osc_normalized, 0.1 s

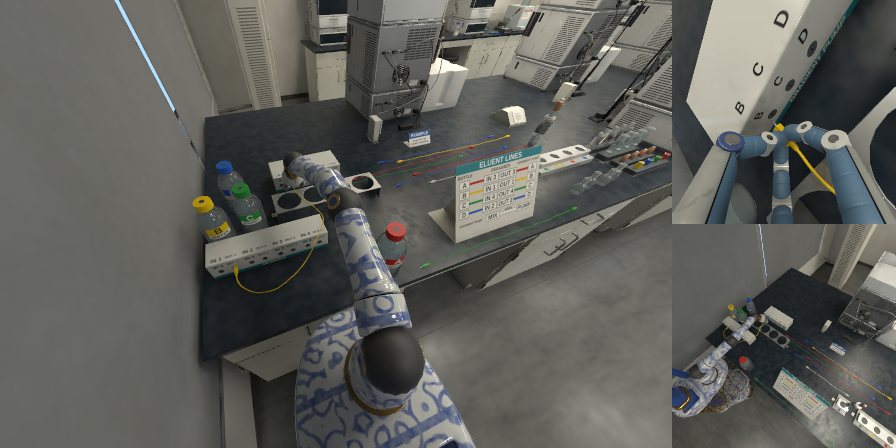R 852 24 65, 58 1 -82, -81 -2 -58, 1, tips 0 -5 139, 10 2 143, -10 2 143. Base. Camera 13 124 722, 62 -23 -75, -35 -94 0

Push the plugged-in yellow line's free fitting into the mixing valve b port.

[0.012, -0.004, -0.011, 0.002, 0.007, 0.000, 0.74, 0.000, 0.000, 0.000, 0.000, 0.000, 0.000, 0.000, 0.000, 0.000, 0.000, 0.000, 0.000]
